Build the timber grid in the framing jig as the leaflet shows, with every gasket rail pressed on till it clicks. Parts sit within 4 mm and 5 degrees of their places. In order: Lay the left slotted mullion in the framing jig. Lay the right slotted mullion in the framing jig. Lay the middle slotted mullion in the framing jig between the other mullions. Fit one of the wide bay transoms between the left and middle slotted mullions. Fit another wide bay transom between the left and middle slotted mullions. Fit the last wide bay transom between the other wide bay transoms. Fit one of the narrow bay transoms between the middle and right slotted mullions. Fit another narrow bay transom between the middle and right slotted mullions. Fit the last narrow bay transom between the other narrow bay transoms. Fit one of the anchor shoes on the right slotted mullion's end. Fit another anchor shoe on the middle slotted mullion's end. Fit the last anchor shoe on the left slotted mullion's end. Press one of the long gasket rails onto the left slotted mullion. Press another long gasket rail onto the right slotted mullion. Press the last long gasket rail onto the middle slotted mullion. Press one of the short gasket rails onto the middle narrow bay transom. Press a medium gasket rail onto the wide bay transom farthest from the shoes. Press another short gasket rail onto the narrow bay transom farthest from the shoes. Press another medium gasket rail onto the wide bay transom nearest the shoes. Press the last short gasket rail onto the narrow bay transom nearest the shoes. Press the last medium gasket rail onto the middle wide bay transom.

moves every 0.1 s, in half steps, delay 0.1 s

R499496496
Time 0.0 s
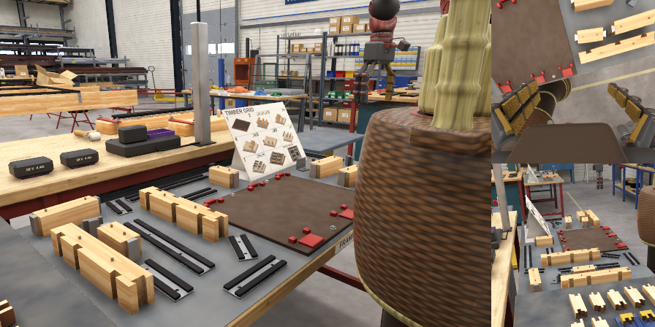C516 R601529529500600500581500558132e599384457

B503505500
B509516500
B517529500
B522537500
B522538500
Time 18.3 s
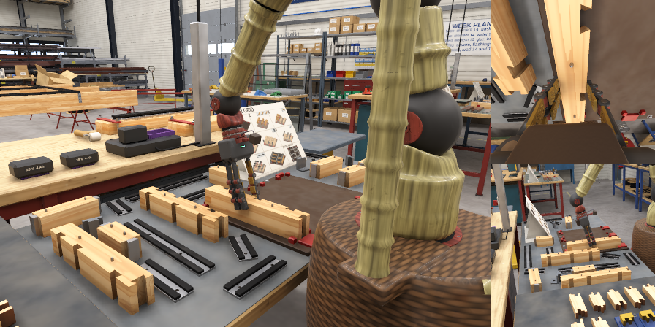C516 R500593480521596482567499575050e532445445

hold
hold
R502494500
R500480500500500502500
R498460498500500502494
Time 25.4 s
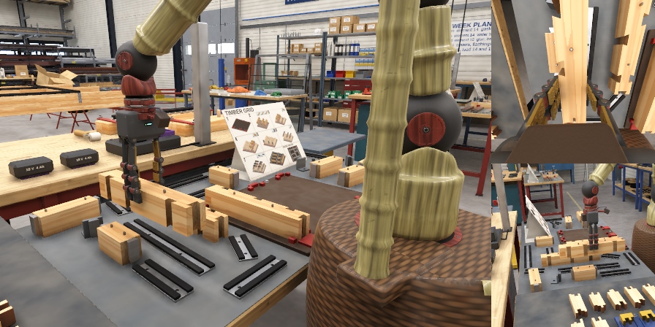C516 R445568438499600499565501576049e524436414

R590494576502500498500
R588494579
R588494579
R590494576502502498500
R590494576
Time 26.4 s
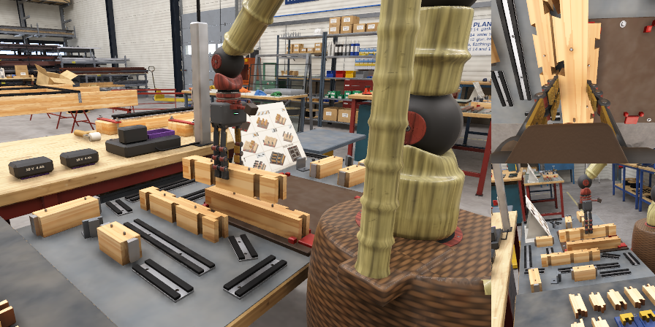C516 R490568478500600498565501576049e547430426

R590494576
R590496578502502498500
R588496579
R588496579
R588494579
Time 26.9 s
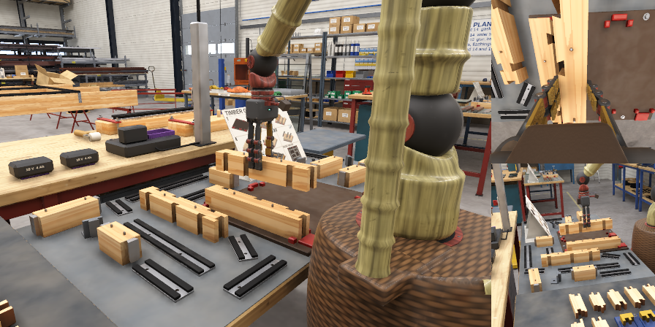C516 R513568499500600498566501575049e554430433

R590494578502500498500
R590496578
R588494579
R588496579502502498500
R588496579
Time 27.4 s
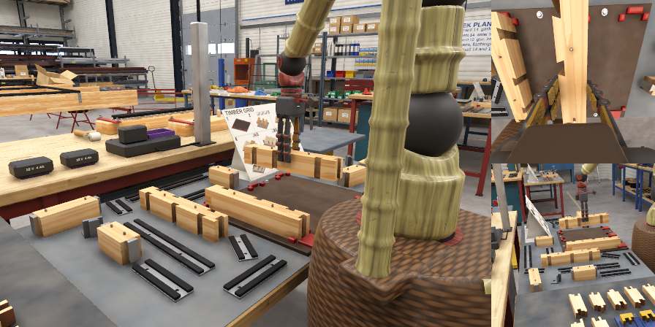C516 R536568519501600498566501575049e560432443

R588500579
R588504577
R585518575
R579534570
R562556555502500498500
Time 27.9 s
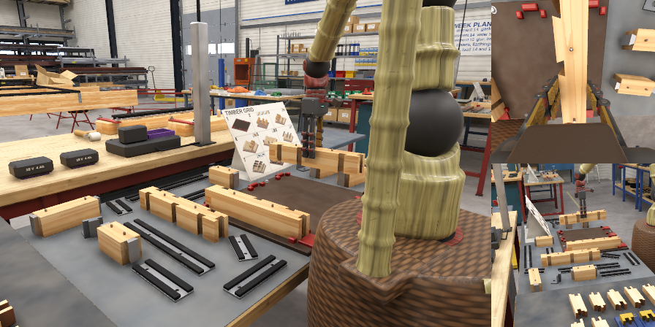C516 R558572539501600498566501575049e568438456

R542568536
R521562517
R505540505
R500516500
hold
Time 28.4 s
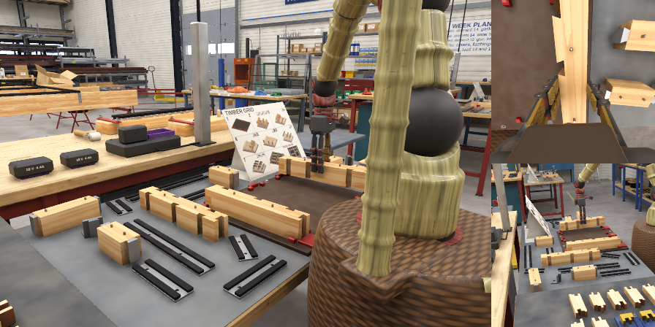C516 R566587546502600498566500575049e571447469

hold
hold
hold
hold
R497494496
R495494495
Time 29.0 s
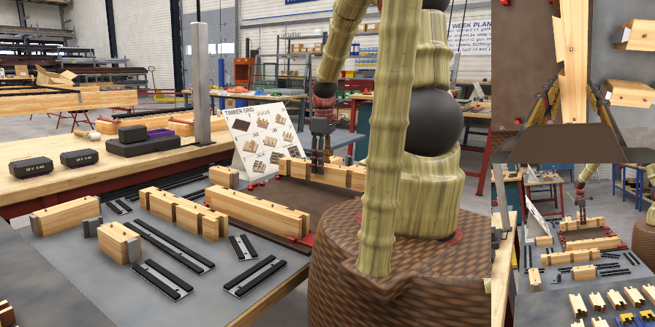C516 R566587546502600498566500575049e571448469

hold
hold
hold
R500494498
R500498498502500500500
R500502498
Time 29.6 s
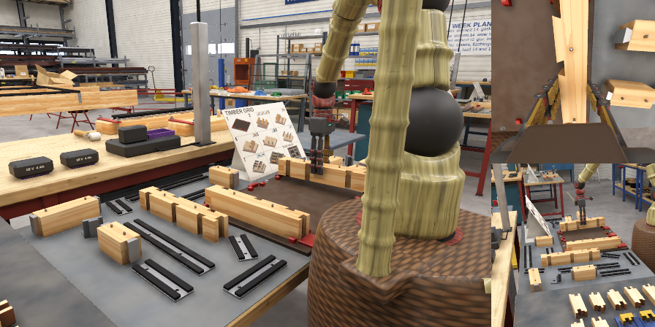C516 R565588546502600498566500575049e570448469

R500504498
R500504498
R500504498
R498502500
R496500503
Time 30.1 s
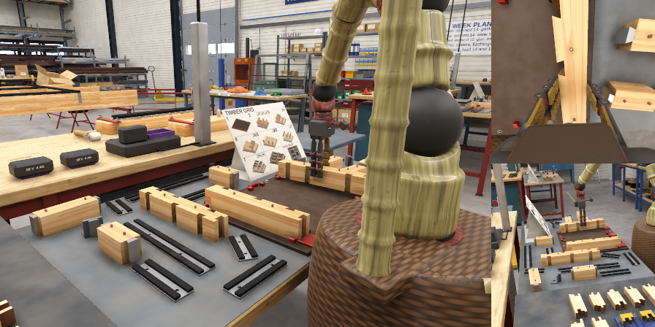C516 R565590546502600499566499575049e570449470

R496500503
R498502498502502502500
R499504496
R500504498502500502500
R502504498502500502500
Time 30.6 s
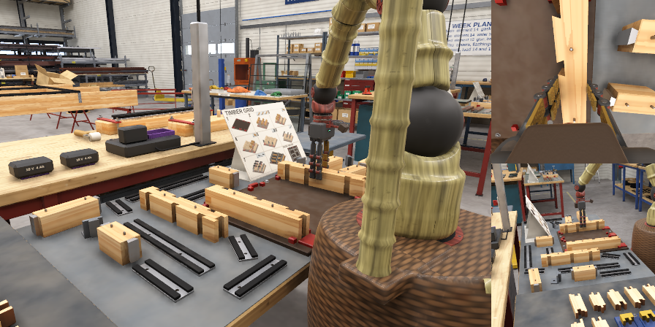C516 R565592547501600500566499575049e570450471

R502502498
R500498498
R500498498502500500500
hold
hold
R500494498500500500500
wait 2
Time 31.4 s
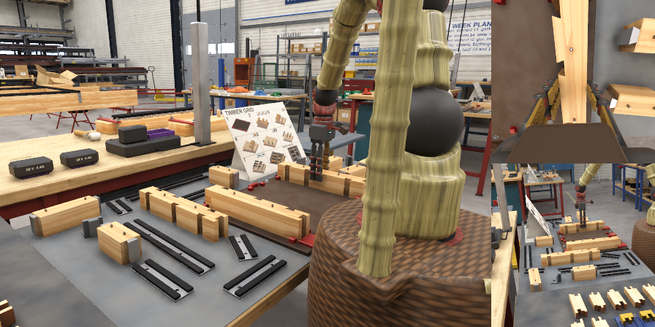C516 R565594547500600500566500575049e571451472

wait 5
R499494496500500500514
R499496496
hold
hold
hold
hold
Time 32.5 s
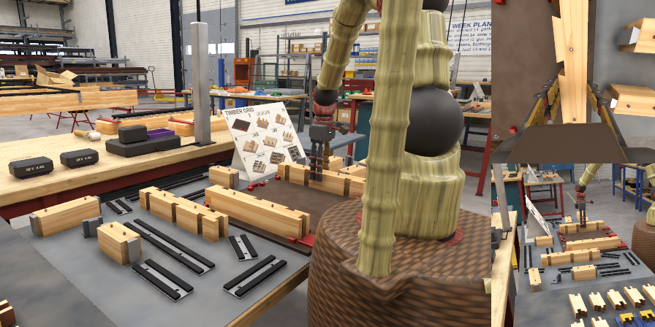C516 R565593547500600500566500575052e571451471

hold
hold
hold
R500486498502500500500
R500468498502500500505
R493442493
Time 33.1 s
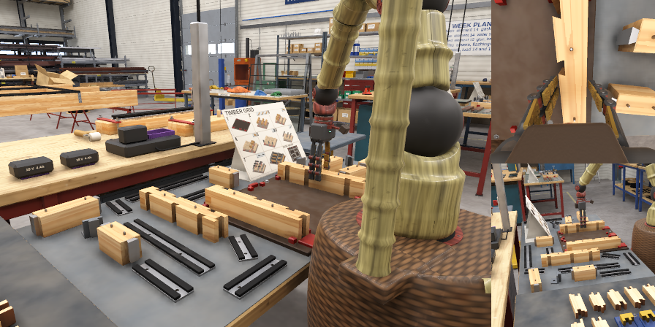C516 R565592547500600501566500575063e571450471

R480420487
R455424473
R428444455
R410470444
R403482443
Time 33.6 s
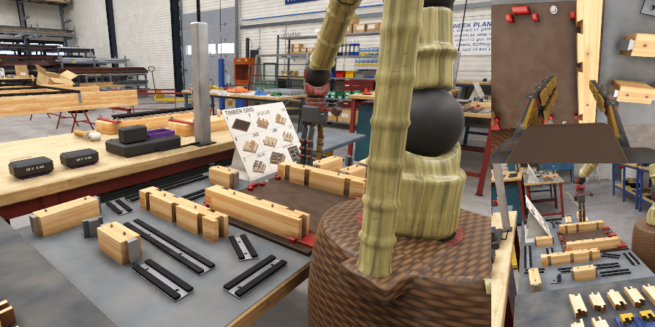C516 R554576540500600501566499575068e568441460

R403492443
R403496441
R403496441
R403496441
R403496443
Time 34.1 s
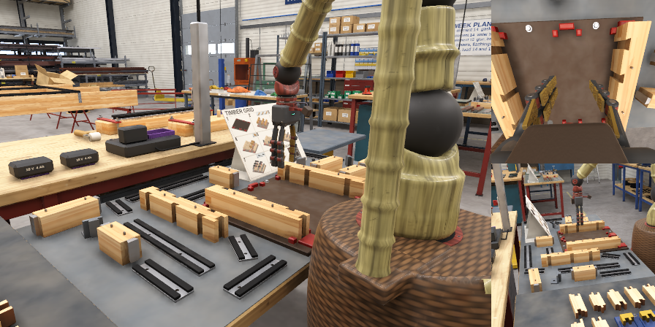C516 R528575525501600501566499575068e557437451

R403498441
R403498443
R403498443
R403498443498500502500
R403498443
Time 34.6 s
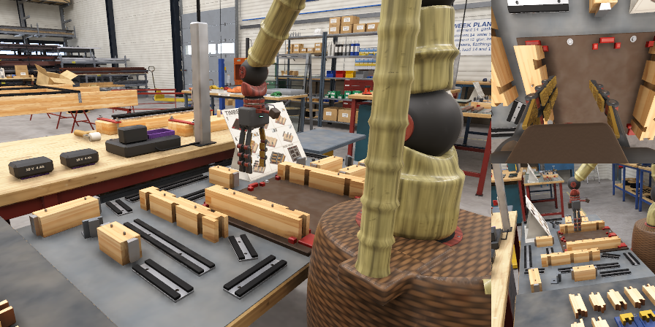C516 R503575510501600501566499575068e547436445

R403498443
R403498443
R403498443
R406498445
R406502445
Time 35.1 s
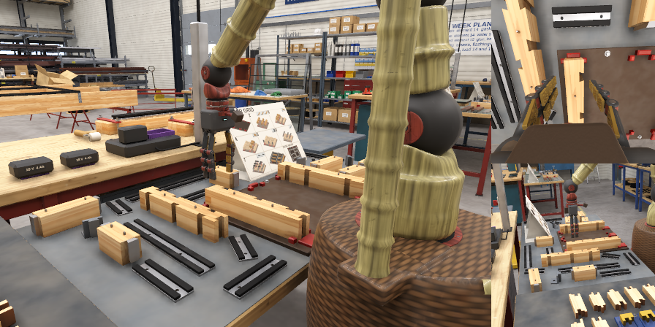C516 R477575495501600501566499575068e536438440

R406506445
R412514448
R421524452
R444530467
R475532484
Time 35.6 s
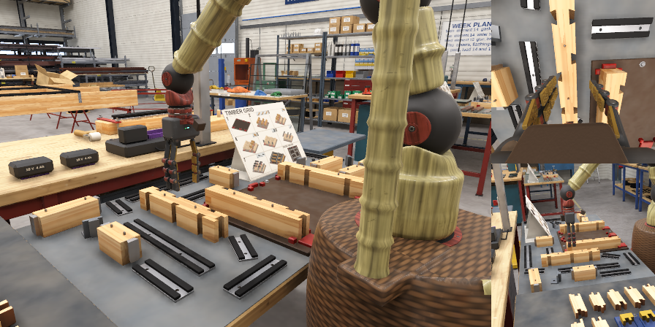C516 R454580482501600501566499575068e523443436

R497524496
hold
hold
hold
hold
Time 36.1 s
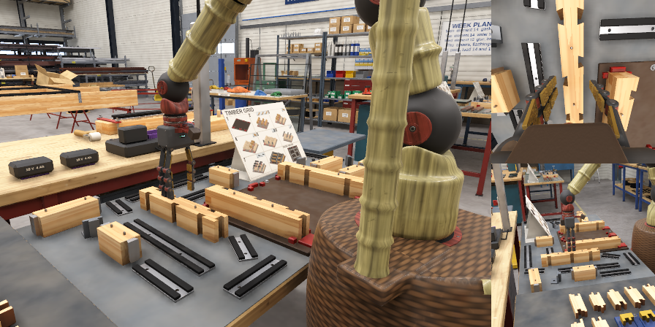C516 R452584481500600500566500575068e519446437

hold
hold
R504498501
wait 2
R504496499
hold
R504500499
R504514499
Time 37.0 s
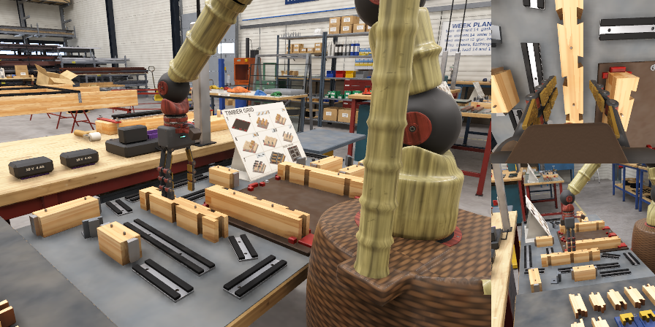C516 R452584481500600500566500575068e519446437

R504528497
R502540498498500500500
R502544500
R504538499
R504524499
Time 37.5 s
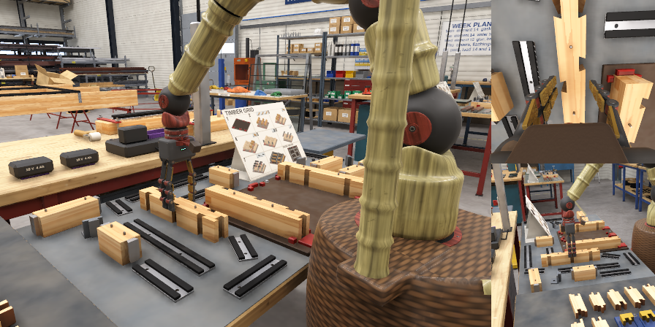C516 R452594481500600499566500575068e516450440

R504510499
hold
R502496500
R502496500500500500469
hold
hold
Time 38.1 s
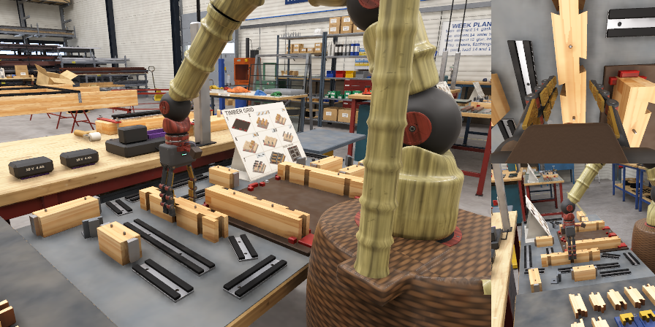C516 R452596481500600500566500575068e515452441

hold
hold
hold
hold
hold
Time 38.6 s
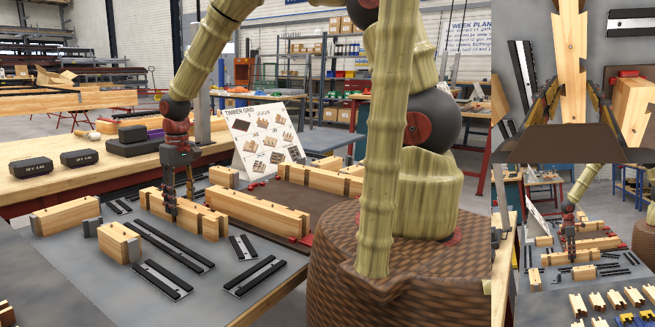C516 R452596481500600499566500575050e515452441

hold
hold
hold
hold
R502478500
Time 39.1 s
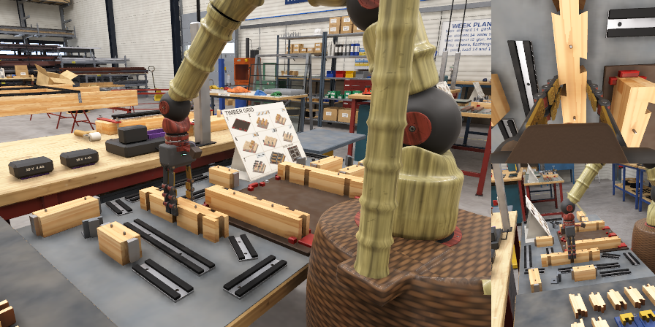C516 R452596481500600499566500575049e515452441

R504454499
R509422505
R522402509
R541398517
R561410524
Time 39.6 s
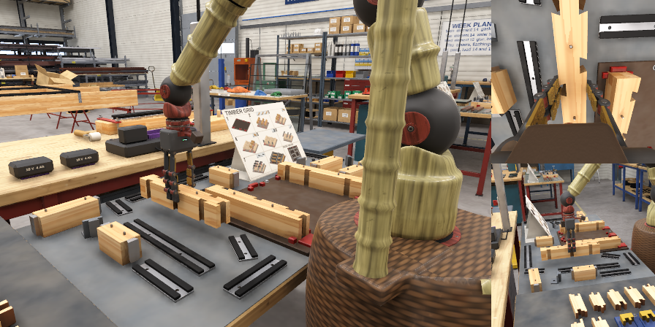C516 R454584482500600500566500575049e521445438

R580432531
R593452537500500498500
R602472540
R604482539
R606490539
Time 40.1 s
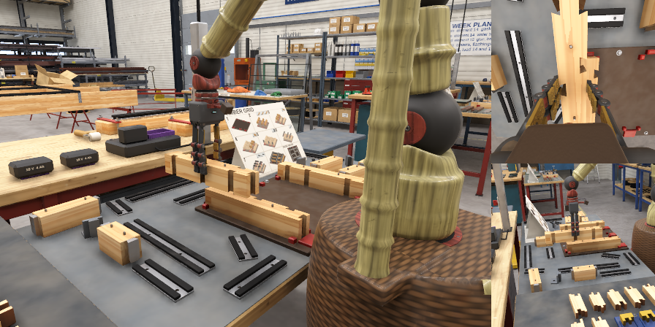C516 R475569490500600499566501575049e537435435

R604494541
R604494541
R606496541499502496500
R606494541
R606498541
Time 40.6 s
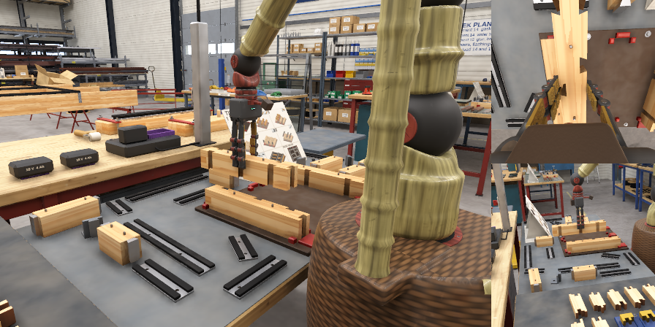C516 R502568501500600499566501575049e549432436

R606502541
R606508539
R602522538502500498500
R593536535
R571556527
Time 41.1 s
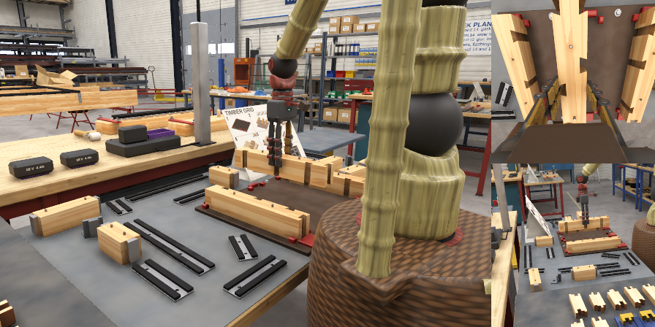C516 R529571511501600499566501575049e559432441

R548568518
R524560508
R508540501
R499516496
R499502496
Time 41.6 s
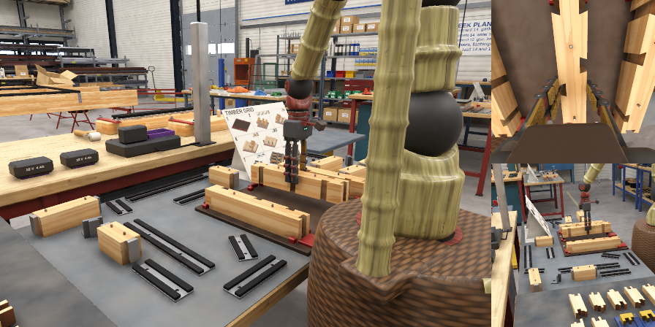C516 R540586516502600499567500575049e560438451

hold
hold
hold
hold
R500494498
R497494496
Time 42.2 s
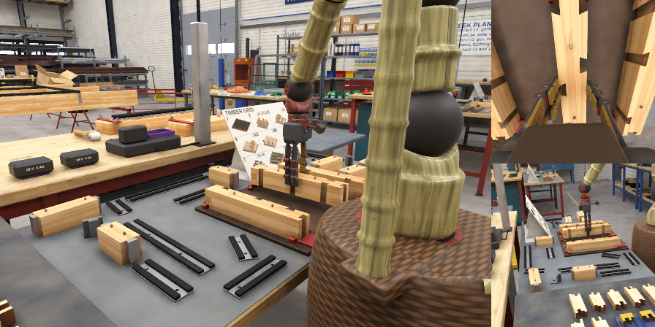C516 R540587516502600499567499575049e560439451

hold
hold
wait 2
R502498498498500498500
R501500496
R502504498
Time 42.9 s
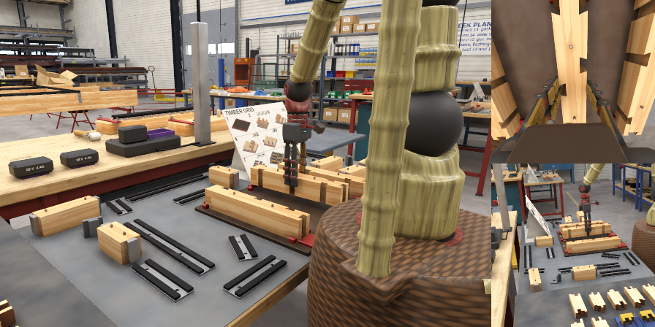C516 R539588516502600498566500575049e559439452

R500504498
R500504498
R498504500
R498502502
R498502500
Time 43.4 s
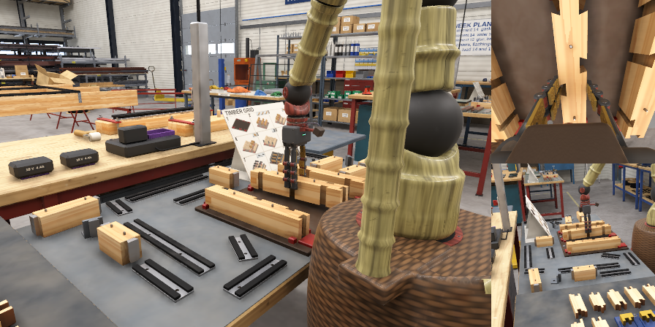C516 R539590516503600498566500575049e558440453

R498502498502500502500
R500502498
R502502498502500502500
R502504498502500502500
R502504498503500504500
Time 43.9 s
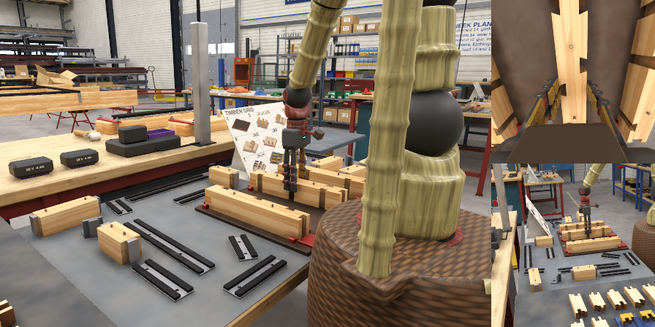C516 R539592516502600499566500575049e558441454

R502500498
hold
hold
R500494498
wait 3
R500498498500500500514
hold
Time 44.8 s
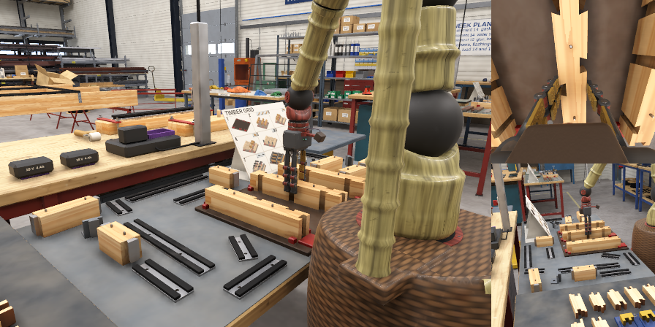C516 R539593516500600500567500575049e559441454

hold
hold
R502496498
hold
R502490498
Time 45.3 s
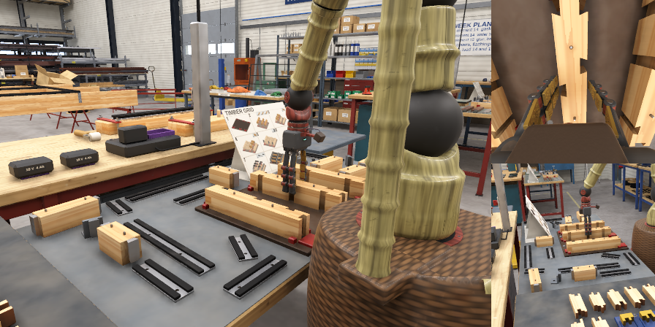C516 R539593516500600500567500575063e559442455

R502474498
R505450503500500500505
R514426512
R531422525500506500500
R552440546500518500500
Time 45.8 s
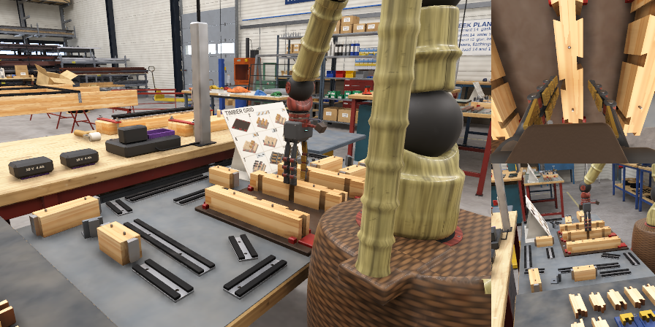C516 R540584517500600500566500575063e561437450

R569464562500530500500
R574482567500536500500
R571490563500538498500
R569494562500538498500
R569494560502538498500
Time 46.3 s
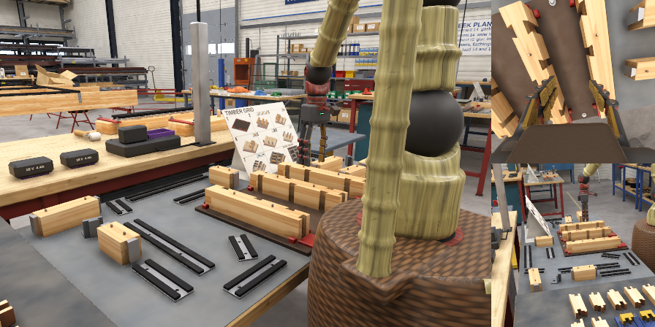C516 R556575532500600500583500555068e568437454

R569496560502540500500
R569496560502540500500
R569498560502538498500
R567498560502538498500
R567496560502538498500
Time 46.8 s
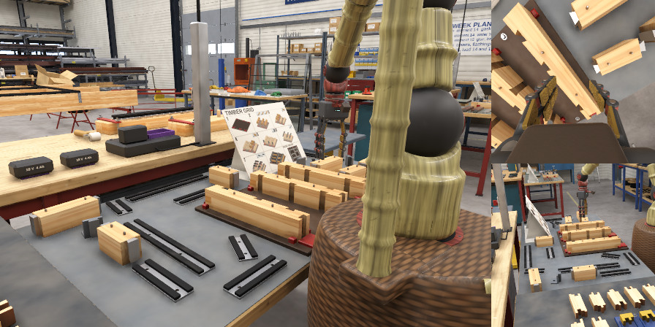C516 R575575549500600499597501523068e576443465

R567496560502538500500
R567496560502538500500
R569496560502540498500
R569496560502540498500
R567496560502538500500
